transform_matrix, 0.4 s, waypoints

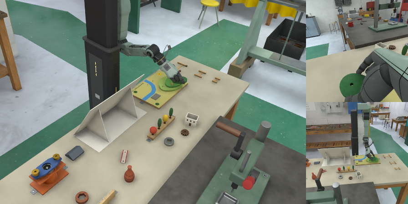R 139 -473 105, 57 -30 -76, -47 -88 0, 44, tips 20 12 149, 20 96 150, 8 55 75, -13 52 67. Base. Camera -1216 -1277 1121, 63 47 -62, 64 -76 8
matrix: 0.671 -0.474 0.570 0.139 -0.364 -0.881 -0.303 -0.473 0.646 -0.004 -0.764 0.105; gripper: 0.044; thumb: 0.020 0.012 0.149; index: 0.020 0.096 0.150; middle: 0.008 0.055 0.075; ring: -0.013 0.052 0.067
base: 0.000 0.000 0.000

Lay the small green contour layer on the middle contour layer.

matrix: 0.763 -0.007 0.646 0.157 -0.006 -1.000 -0.003 -0.422 0.646 -0.002 -0.763 0.117; gripper: 0.028; thumb: 0.022 0.034 0.147; index: 0.022 0.074 0.147; middle: 0.008 0.054 0.076
